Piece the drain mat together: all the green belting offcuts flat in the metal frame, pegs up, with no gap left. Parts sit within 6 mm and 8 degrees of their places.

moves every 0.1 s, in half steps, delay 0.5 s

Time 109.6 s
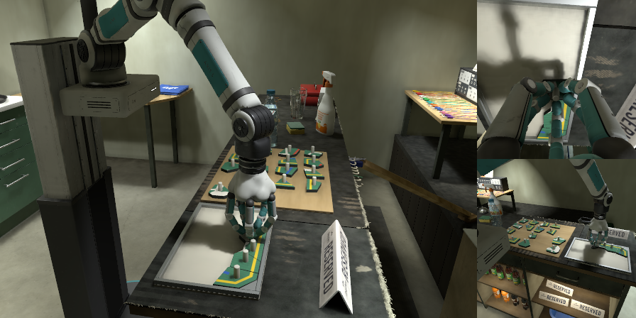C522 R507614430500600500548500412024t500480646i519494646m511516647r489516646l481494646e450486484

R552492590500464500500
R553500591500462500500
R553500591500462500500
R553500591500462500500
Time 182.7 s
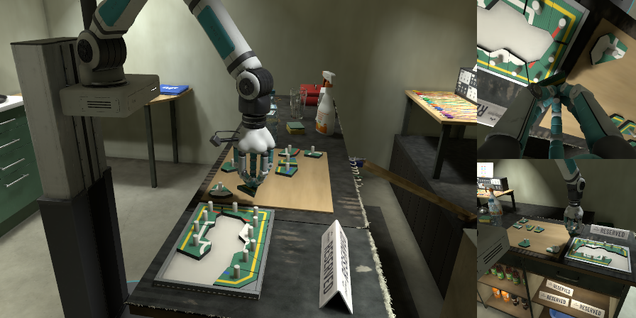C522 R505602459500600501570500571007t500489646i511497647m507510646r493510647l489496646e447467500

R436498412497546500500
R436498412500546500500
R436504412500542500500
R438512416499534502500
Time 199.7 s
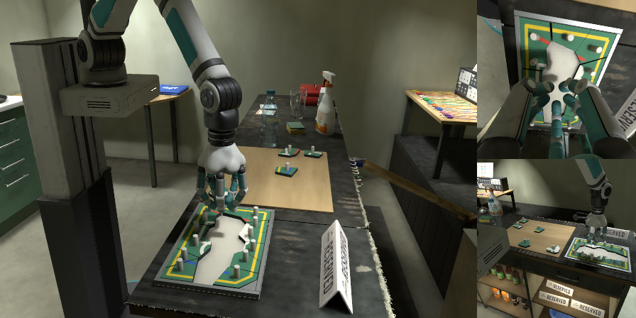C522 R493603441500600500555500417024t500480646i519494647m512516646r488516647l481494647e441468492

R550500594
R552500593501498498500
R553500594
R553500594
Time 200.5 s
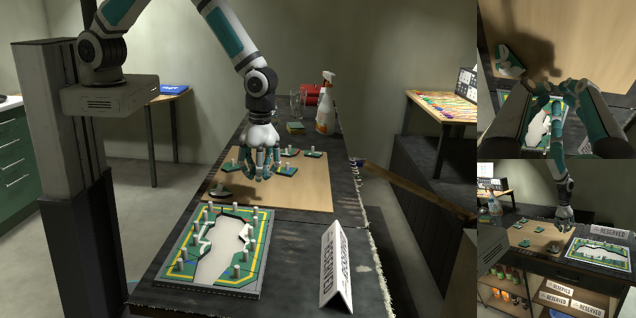C522 R516604482500600500557500418024t500480646i519494647m512516646r488516647l481494647e453466511

R552500590
R547500586503498500500
R539500574
R528498551
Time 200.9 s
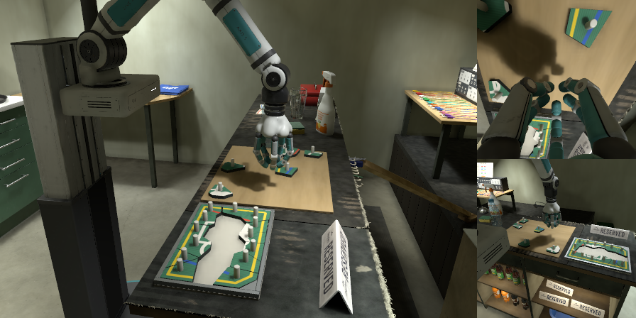C522 R528604503500600499557500418024t500480646i519494647m512516646r488516647l481494647e458468521

R515498526
R503498508
hold
hold
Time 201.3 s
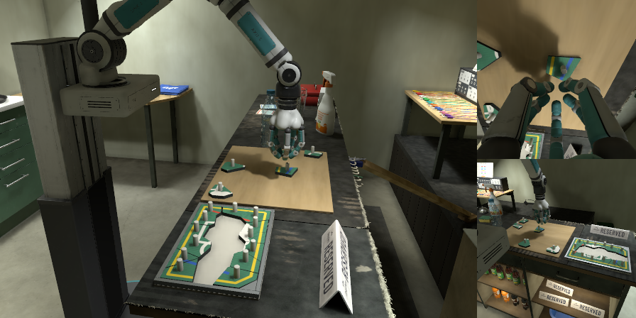C522 R538604521500600500557500418024t500480646i519494647m512516646r488516647l481494647e463473530

hold
R498498499
hold
R497516497
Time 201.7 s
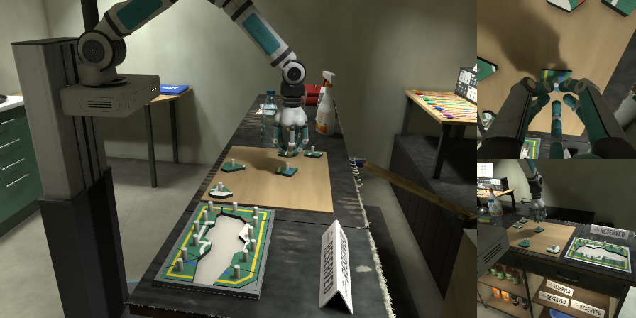C522 R541604525500600501557501418024t500480646i519494647m512516646r488516647l481494647e464474532

R495538496498500499500i499501500m500499500r501499500l502500500
R495548496t500504500i496502500m498497500r503496500l505502500
R497546497i495502500m497496500r503495500l505502500
R498536499500500500500t500504500i495502500m497496500r504495499l506502499
R498522499t500504500i495502500m497496500r504495499l505502499
R497508500t500504500i496501500m497496500
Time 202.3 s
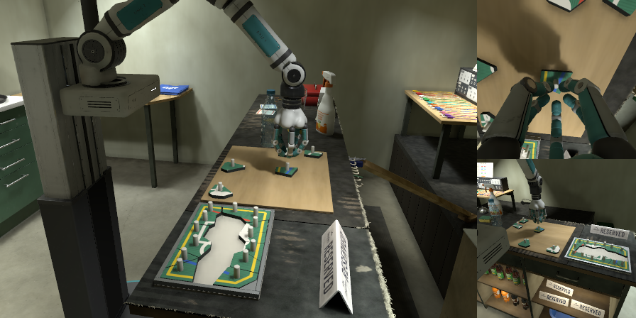C522 R540608525500600500557500418024t500480646i519494647m512516646r488516647l481494647e466476532

R496500499t500502499i496501498m498497498r502497498l503501498
Rt500508495i486504491m492489492r508489492l513504492
Rt500514490i477507483m487482484r513482484l522507484
Rt500517488i474509479m485479481r516479480l526508480
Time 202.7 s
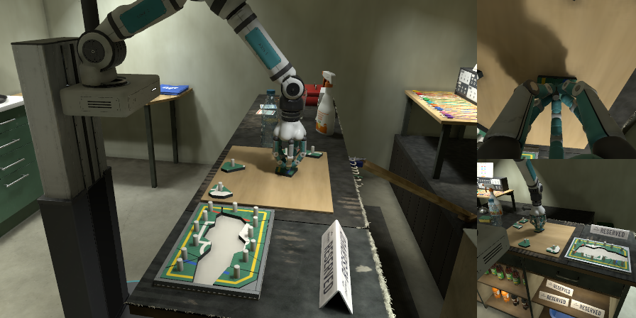C522 R541616525500600500557500418013t500485646i514496647m509512647r492511647l487496647e469481531

Rt500520485i470510474m482476476r518475475l530510474
R498498496t500523483i467511470m481473472r520473471l533511470
Rt500524482i465511468m480472470r521471469l534511468
R498498496i465511467m479472469r521471468l535511468
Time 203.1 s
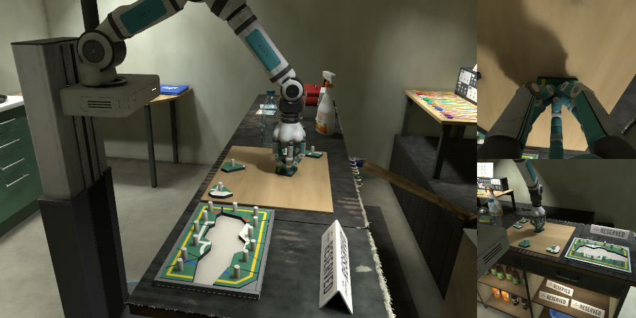C522 R540617525500600500557500418007t500488645i511496646m507509645r493509645l489497645e469481531

hold
Ri465512467
hold
R497492497
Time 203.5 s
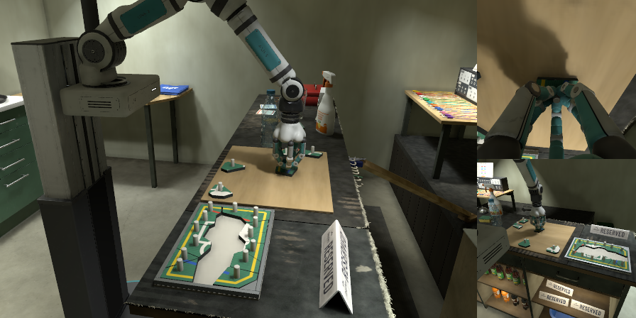C522 R540617524500600500557500418005t500489644i511497645m506509645r494508645l490497645e469481531

R497480497
R495464496
R494446492500498500500
R487440475500492500500
R475448449500482500500
R464464426500474500500
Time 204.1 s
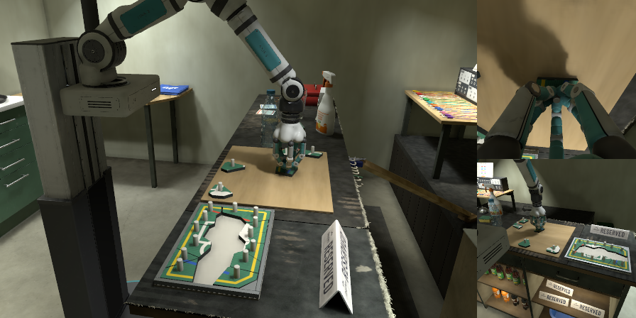C522 R540616524500600500557500418005t500489644i511497645m506509645r494508645l490497645e469481531

R457480412502468501500
R455492408502466501500
R455496408500464500500
R455498408497464500500
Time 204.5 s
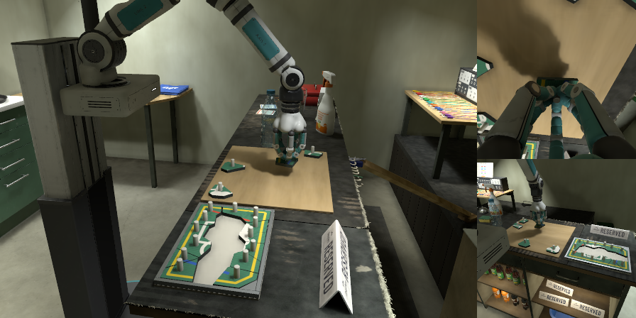C522 R539605521500600500561499421005t500489644i511497645m506509645r494508645l490497645e463472529

R454498407497464500500
R454498407500464500500
R455498408500464500500
R455498408499464502500
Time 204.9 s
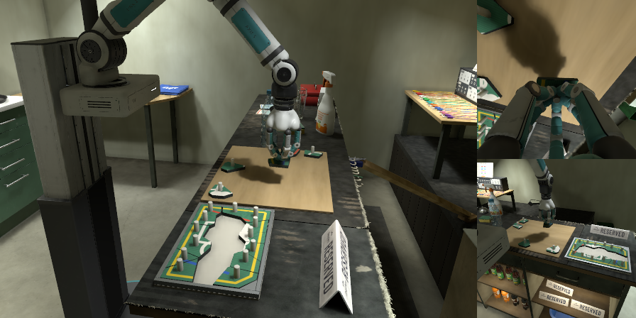C522 R530602502500600501578500437005t500489644i511497645m506509645r494508645l490497645e458468520

R455498408499462502500
R457498409500462500500
R457498409500464500500
R455498408498464499500
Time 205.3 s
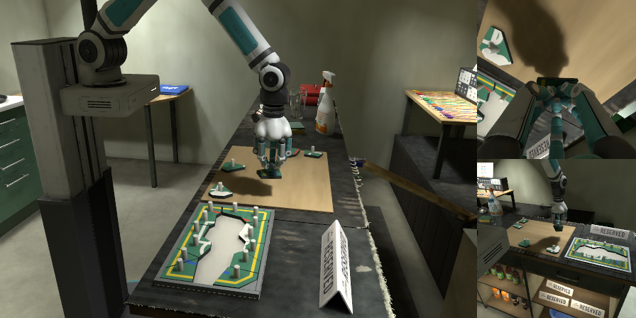C522 R521602482500600500592500461005t500489644i511497645m506509645r494508645l490497645e453468510

R455498408498464499500
R454498410499464502500
R454498410499464502500
R456498411500464500500
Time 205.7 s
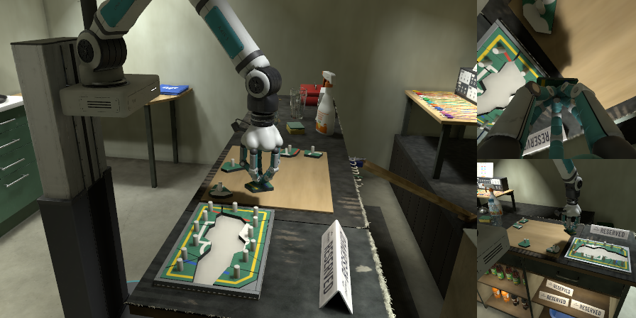C522 R512602462500600501599500487005t500489644i511497645m506509645r494508645l490497645e449469501

R457498409498464499500
R457498409497462500500
R456498411497462500500m480472470l535510467
R456500411500466500500
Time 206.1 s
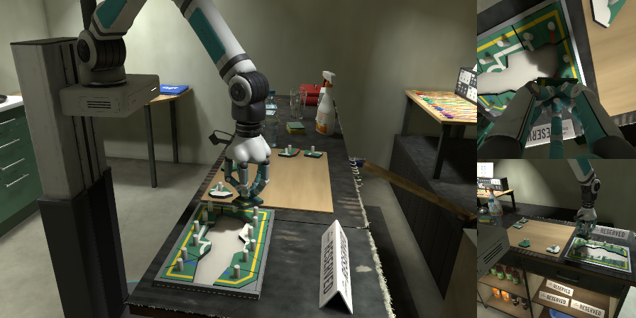C522 R503602442500600500599500514005t500489644i511497645m506509645r494508645l490497645e445472491

R456504411500472500500
R459514419500478500500
R467532437497488500500
R479542458497496500500
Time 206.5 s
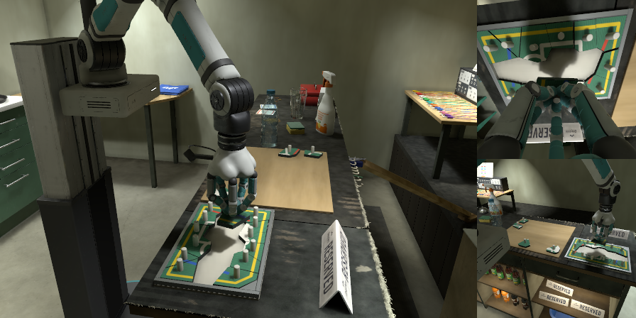C522 R494602421500600500591500541005t500489644i511497645m506509645r494508645l490497645e441477482

R489538482
R495526496
R499510502
hold
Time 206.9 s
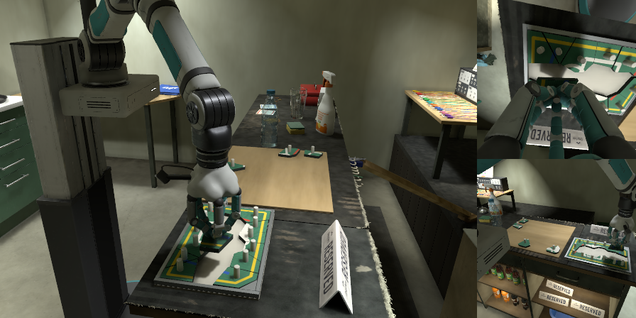C522 R486604405500600501582499557005t500489644i511497645m506509645r494508645l490497644e438484474

hold
hold
hold
R499498507
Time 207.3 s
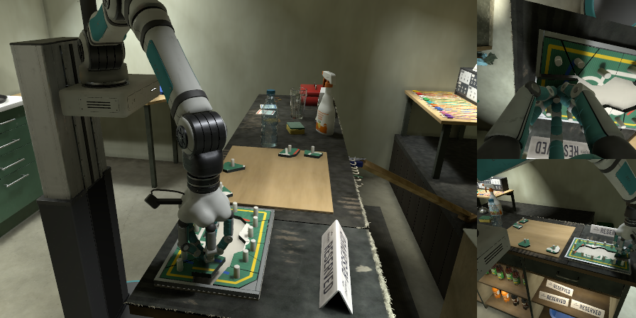C522 R483612398500600500581500559005t500489644i511497645m506509645r494508645l490497644e438492470

hold
R499496504
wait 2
R497506503
R499514504
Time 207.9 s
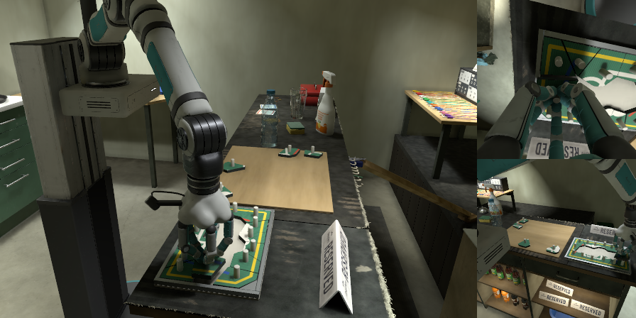C522 R483612399500600500581500558005t500489644i511497645m506509645r494508645l490497644e438492470

R499516504
R499512502
R499508502
R496508502
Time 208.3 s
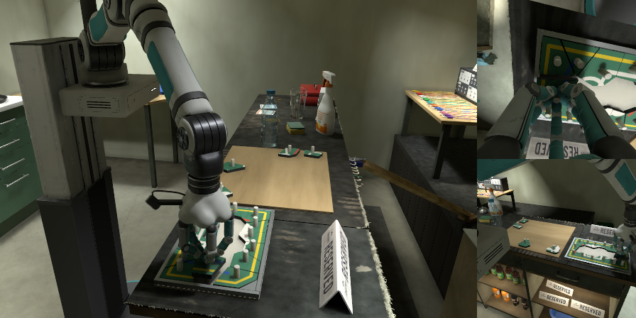C522 R483613399500600500581500558005t500489644i511497645m506509645r494508645l490497644e438492470

hold
R497502503
hold
hold
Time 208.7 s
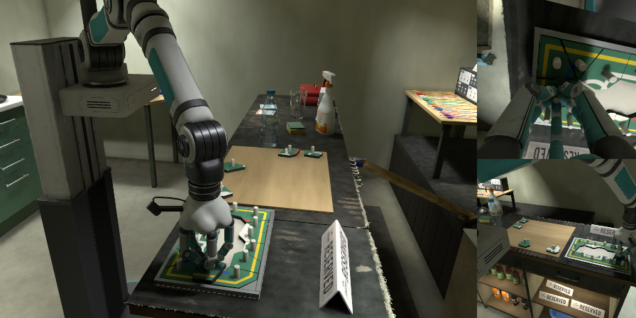C522 R483616399500600500581500558005t500489644i511497645m506509645r494508645l490497644e438494469

hold
Rt500512492i480507485m489484487r512483486l520506485
Rt500499500i499500500m500499500r500499500l501500500
Ri501500500m500501500r500501500l499500500
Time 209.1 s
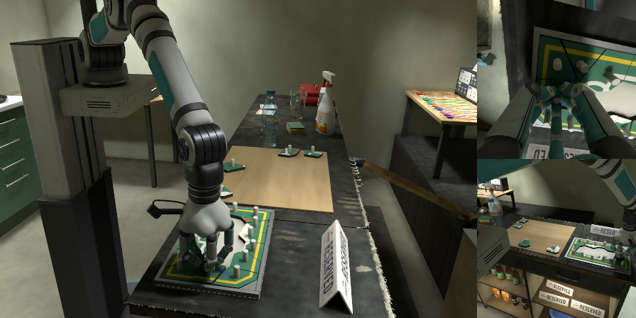C522 R483617399500600500581500558005t500489644i511497645m506509645r494508645l490497644e439495469

hold
R499498502500502500500t500500499i500500499m500500499r500500499l500500499
Rt500499499i500500499m500500499r500500499l500500499
Rt500497499i502499499m502502499r499502499l498499499
R497496503t500497500i503499499r498502499l498499499
Rt500498501
Ri503499501m502502501r498503501l497499501
Rt500498502i503499502m502503502r498503502l496499502
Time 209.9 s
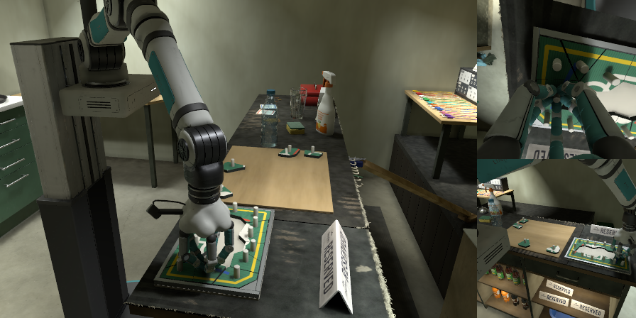C522 R483618399500600500582500558011t500487644i513496646m508511645r492511645l488496645e439495469

Rt500497502r498503502l496499502
Ri502499501
hold
R499490502t500499500m501501500
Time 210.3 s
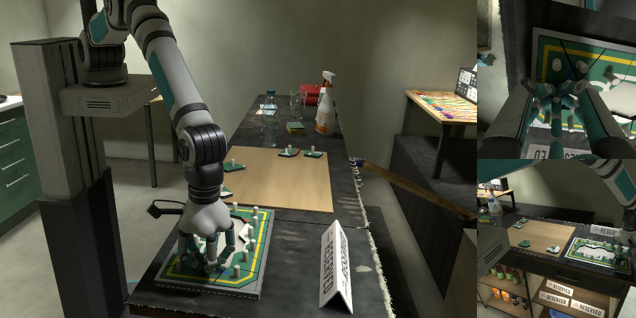C522 R483617399500600500582500558016t500484644i516495645m509513644r491512644l486495644e438495469

R499476502
R501458508r499501500
R505440518500498500500
R518436537500496500500
R533450566500494500500
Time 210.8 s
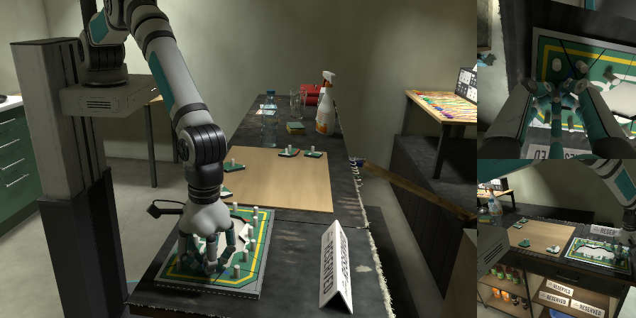C522 R483617399500600500582500558022t500481647i518494647m511515646r489515646l482494646e438494469

R543470588500492500500
R548486597500490500500
R549496602500490500500
R549500602501488498500
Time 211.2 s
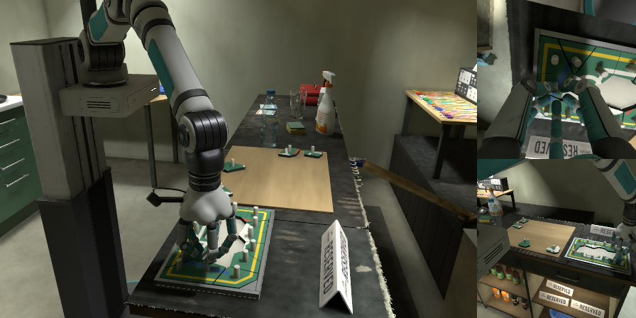C522 R484608401500600500581500559023t500480646i519494647m512516646r488516646l482494646e438486473

R549500602501488498500
R551498600500490500500
R551498600500490500500
R551498600501488498500
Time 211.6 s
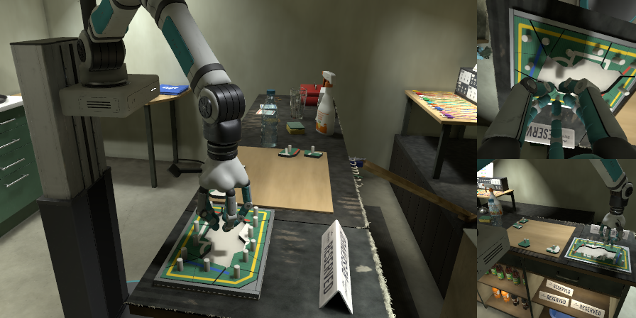C522 R494603420500600500577500564024t500480646i519494647m512516646r488516646l482494646e442477484

R548500600503488500500
R549500599502490501500
R551498600500490500500
R551498600501488498500
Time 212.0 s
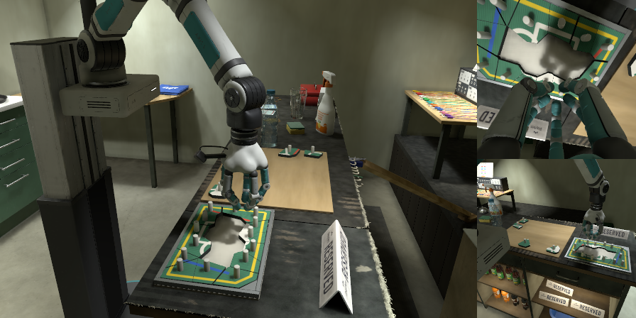C522 R505603442500600499572501570024t500480646i519494647m512516646r488516646l482494646e448472494

R551498600501488498500
R549500599500490500500
R549500599500490500500
R549500599501488498500
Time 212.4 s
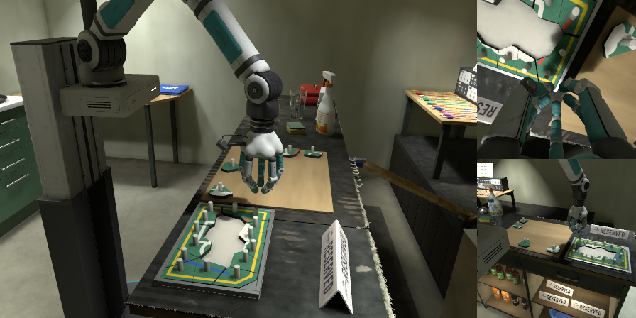C522 R515603461500600500566500575024t500480646i519494647m512516646r488516646l482494646e452471501

R549498599501488498500
R549498599501490498500
R549500599501490498500
R549500599500490500500
